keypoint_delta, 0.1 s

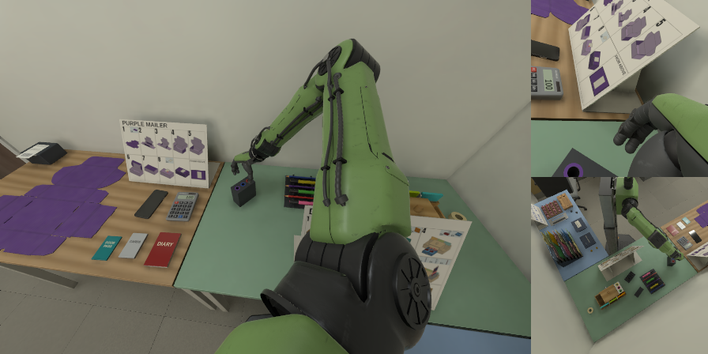R -94 527 516, -8 99 -9, -74 0 68, 66, tips 15 7 124, 24 87 125, 6 87 125, -10 40 66. Base. Head -49 46. Camera 667, 0 72 70, 100 0 0

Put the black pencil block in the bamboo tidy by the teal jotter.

R503504497495500490495500503t500499500i500500500m500500500r500500500 B500500500
